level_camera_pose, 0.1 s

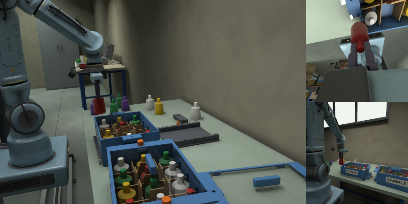R -233 216 1015, 1 100 0, 29 0 -96, 15. Base. Camera 401, -1 25 97, 100 4 0
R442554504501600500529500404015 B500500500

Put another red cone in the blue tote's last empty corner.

R446553491501600500529499404000
